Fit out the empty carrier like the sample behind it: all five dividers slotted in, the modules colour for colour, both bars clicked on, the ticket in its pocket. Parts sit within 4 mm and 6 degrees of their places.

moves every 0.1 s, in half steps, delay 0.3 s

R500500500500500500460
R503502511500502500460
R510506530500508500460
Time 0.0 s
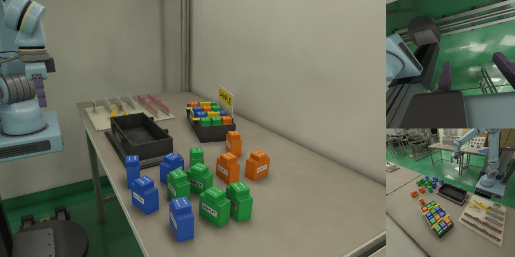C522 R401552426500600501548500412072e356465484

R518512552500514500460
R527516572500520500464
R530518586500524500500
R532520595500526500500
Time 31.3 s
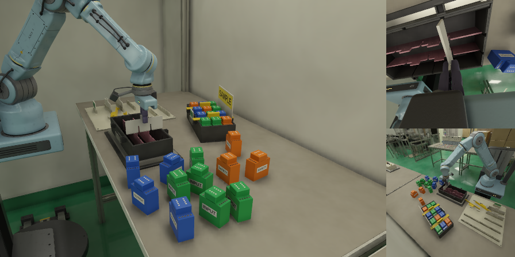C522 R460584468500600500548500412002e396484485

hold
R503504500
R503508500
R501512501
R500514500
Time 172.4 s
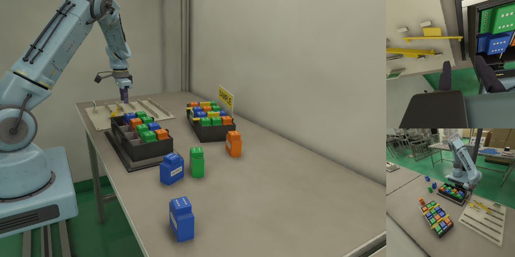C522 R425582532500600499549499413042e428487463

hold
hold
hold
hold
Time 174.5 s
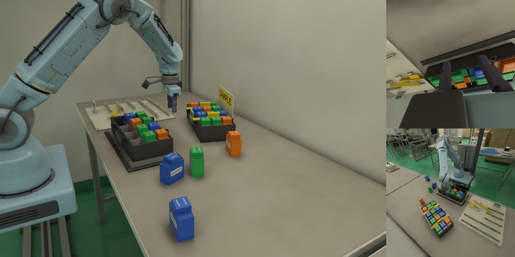C522 R483582503500600499534499406048e450491440

R589500453501508499500
R591502452500508500500
R592500453500506500500
R592500453500508500500
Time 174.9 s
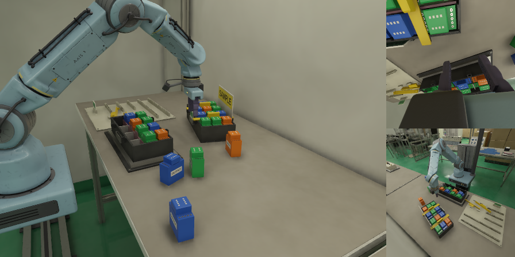C522 R504582493500600500529500404048e457497435

R589502453500508500500e540550486
R578506459500506500500
R562510466500504500500
R538520479
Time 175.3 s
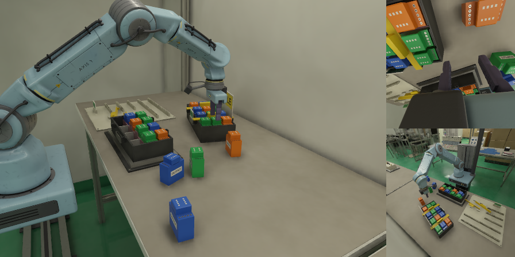C522 R524583483499600500524500403048e466507433

R518528490500502497500
R507522499
R501510501
hold
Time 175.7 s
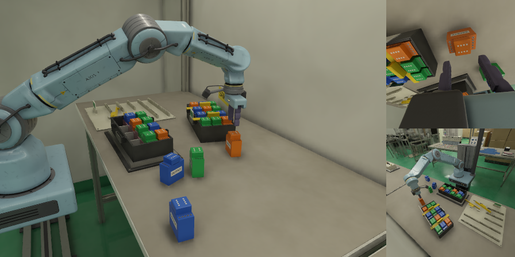C522 R536586476499600500521500402048e470514432

hold
hold
hold
hold
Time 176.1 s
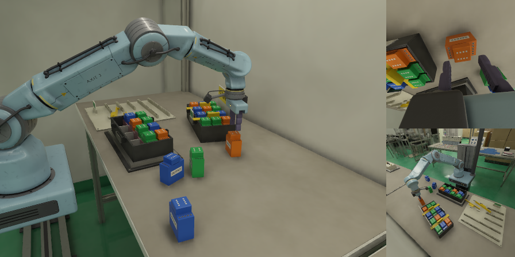C522 R536588476500600500521500402048e471515432

R499518496500502503500
R499536493
R501542493
R501536496
R500522497
R500508497
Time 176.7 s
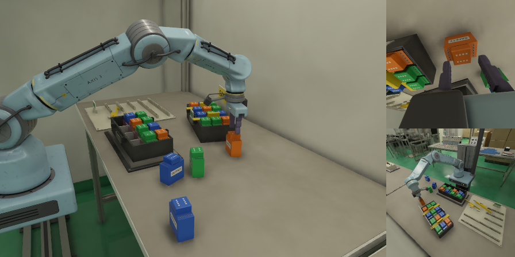C522 R536593475499600500520500402048e472517432

hold
hold
R500500500500500500479
hold
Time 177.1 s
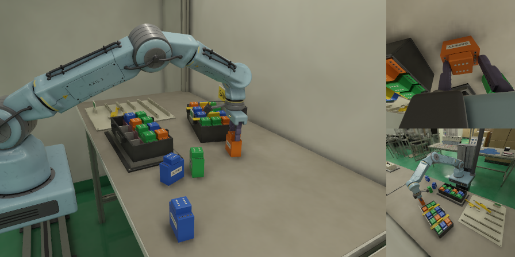C522 R536597475499600500520500402048e473519432

hold
hold
hold
hold
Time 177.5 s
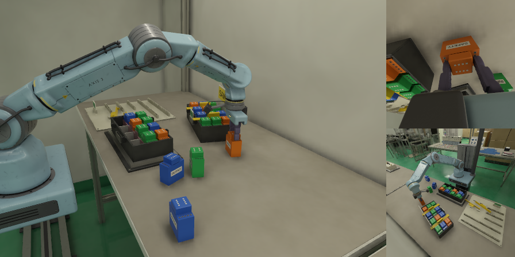C522 R536597475499600500520500402035e473519431

hold
hold
R500482503
R500460503
R500432500
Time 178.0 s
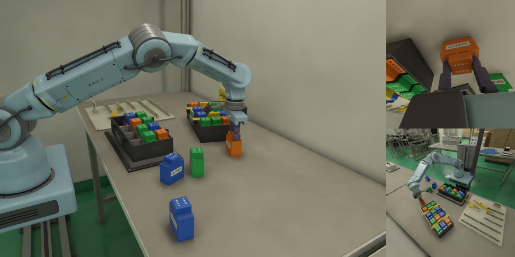C522 R536597475499600500520500402035e473519431

R499416499
R494402500
R484402504500500500490e475460497
R455426514500496500500e466446489
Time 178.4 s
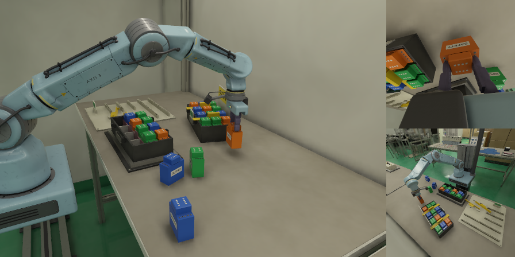C522 R536584475499600500520500402035e470513432

R425452521500494500500
R405474527500492500500
R401492528499492501500
R398500531499492501500
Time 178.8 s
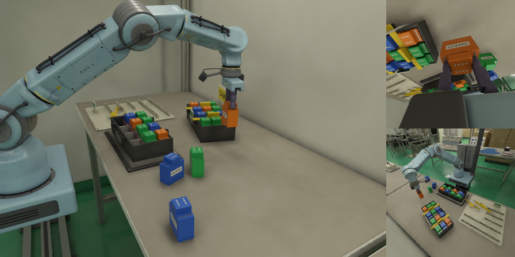C522 R527567478500600500522501402035e462501430

R398498531500492500500
R397498530500490500500
R401500528500492500500
R400500530501492501500
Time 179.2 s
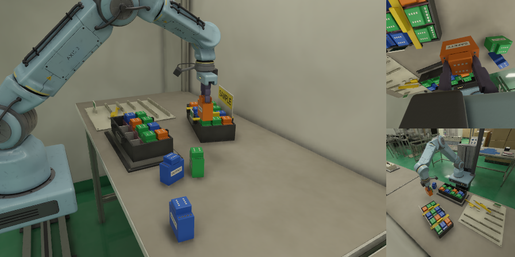C522 R504566484500600500528500404035e450488429

R397498530500492503500
R397498530499490501500e458472506
R400500530500490500500e460476506
R400500530500492500500
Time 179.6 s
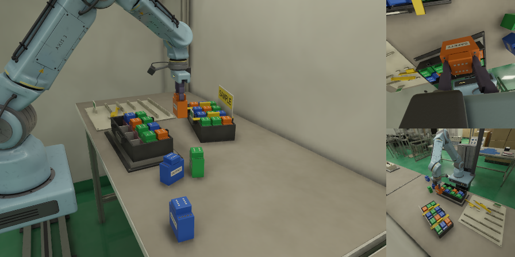C522 R482566490499600500534501406035e439479430

R398498528500492500500
R397498530500492500500
R400498530499492501500
R401498531499492501500
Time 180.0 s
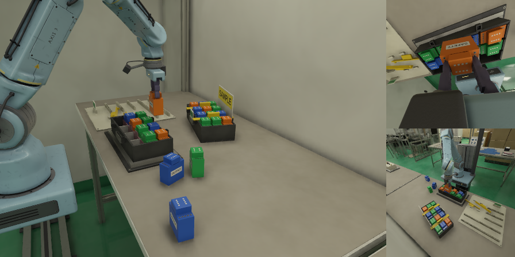C522 R459566496500600500540500408035e429474432

R402500530500492500500
R414502524500492500500
R428508521501492501500
R456518513
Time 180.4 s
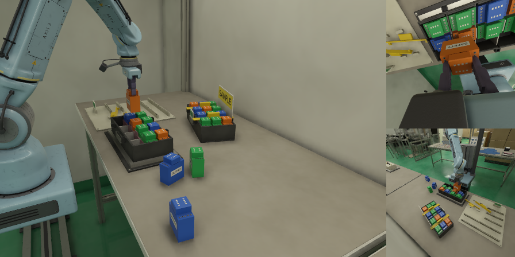C522 R437566503499600500546500411035e420471436

R477526506
R493520501
R500510500
R501504499
